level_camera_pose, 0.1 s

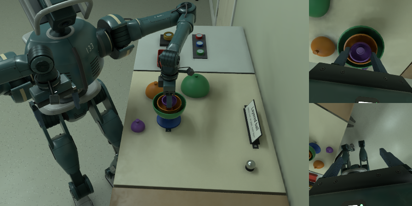R -309 701 666, 0 100 0, -80 0 -61, 110. L 47 910 940, 1 100 0, -5 0 -100, 63. Base. Camera 1039, -1 70 71, 100 2 0
R423675417500600500420500439110 L512727485501600500495500400063 B500500500

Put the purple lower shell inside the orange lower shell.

L512729485501600500495500400057
